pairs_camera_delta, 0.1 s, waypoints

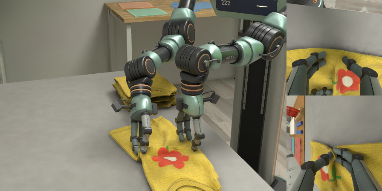R -2 144 1080, 3 93 -37, -32 36 88, 0, tips 0 -9 145, 12 5 146, -12 6 146. L 129 125 1117, 1 92 39, 34 36 -87, 40, tips 0 29 145, 12 -28 147, -12 -28 146. Base. Camera 1379, -1 -92 -39

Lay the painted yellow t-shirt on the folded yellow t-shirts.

R: position x=+0 y=-1 z=+1 thumb thumb_x=+0 thumb_y=+27 thumb_z=-16 index index_x=+0 index_y=-20 index_z=-11 middle middle_x=+0 middle_y=-20 middle_z=-10 | L: position x=+0 y=+4 z=+1 rotation rx=-0.2 ry=+0.2 rz=-0.4 grip=+1 thumb thumb_x=+0 thumb_y=+0 thumb_z=+0 index index_x=+0 index_y=+0 index_z=+0 middle middle_x=+0 middle_y=+0 middle_z=+0 | base forward=+0 left=+0 turn_left=+0.0
